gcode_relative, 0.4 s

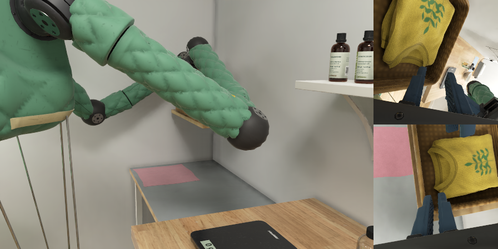R 761 -104 1227, 42 22 -88, 86 -40 31, 9. L 861 -31 1229, -18 -73 -65, -16 -63 76, 30. Base. Camera -319 -992 1360, 73 66 -18, 67 -74 0

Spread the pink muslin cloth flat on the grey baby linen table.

T1 G91 G1 X1.0 Y-2.5 Z-0.8 A0.2 B0.0 C0.0 S9.5
T2 G91 G1 X1.0 Y-2.5 Z-0.7 A0.2 B-0.2 C0.0 S30.1
M100 (base) -32.8 -63.3 4.5
